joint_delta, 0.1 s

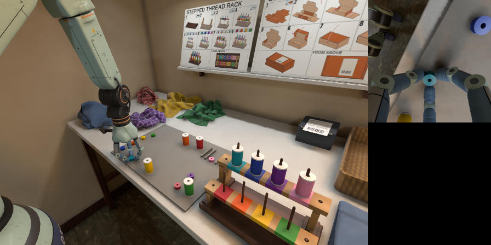R joints -19 33 124 -9 15 28, 350 132 804, 0 0 -100, 100 0 0, 23, tips 0 -18 147, 17 10 146, -17 10 146. Torso joints 274. Base. Camera 108 -431 1228, 62 64 -46, 69 -72 -8

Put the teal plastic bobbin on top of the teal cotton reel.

R500498500501501499492t500505500i496497500m504498500
